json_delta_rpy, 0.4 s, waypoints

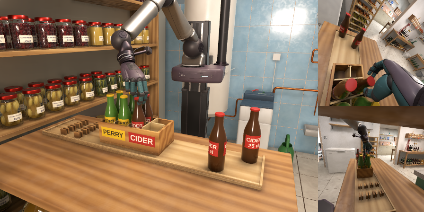R 648 -81 196, 1 1 -100, 68 74 1, 37, tips 15 19 124, 24 71 126, 6 71 126, -10 42 57, -22 41 52. Camera 1387 251 410, -91 -31 -28, -32 95 0

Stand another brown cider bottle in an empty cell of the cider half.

{"arm": {"position": {"x": 7.3, "y": 35.2, "z": 48.0}, "grip": 0.43, "index": {"index_x": 0.0, "index_y": 3.6, "index_z": -0.1}, "middle": {"middle_x": 0.0, "middle_y": 3.5, "middle_z": -0.1}, "ring": {"ring_x": 0.0, "ring_y": -1.3, "ring_z": 5.3}, "little": {"little_x": 1.0, "little_y": -1.3, "little_z": 4.3}}}
